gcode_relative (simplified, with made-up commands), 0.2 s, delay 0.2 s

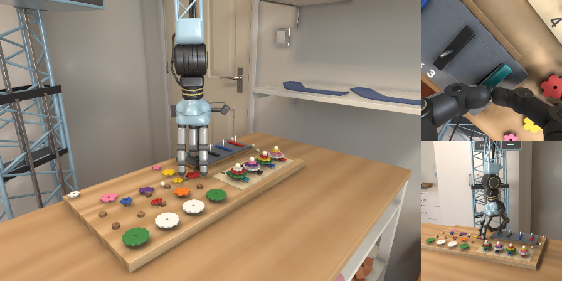R 610 -10 59, -2 10 -99, 27 -96 -10, 0, tips 0 -14 157, 30 95 176, 0 9 160, -30 95 176. Camera 895 -757 373, -28 90 -32, 95 30 -1

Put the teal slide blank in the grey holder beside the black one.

G91 G1 X-0.2 Y2.5 Z-1.9 A-3.3 B-1.0 C0.0 S0.3
